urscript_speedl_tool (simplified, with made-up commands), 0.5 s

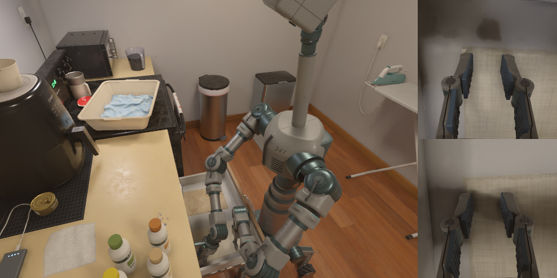R -34 1150 500, -41 91 -12, -30 -1 95, 32. L 173 1151 559, 7 97 -24, -95 0 -31, 32. Base. Camera 1170, 1 62 78, 100 -1 0

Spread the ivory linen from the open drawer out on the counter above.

right: speedl(in_tool([0.000, 0.012, -0.001, 0.01, 0.00, 0.00]), a=5)
right: rq_move(206)
left: speedl(in_tool([0.001, 0.012, 0.000, 0.00, 0.00, 0.00]), a=5)
left: rq_move(207)
set_base([0.000, 0.000, 0.000])
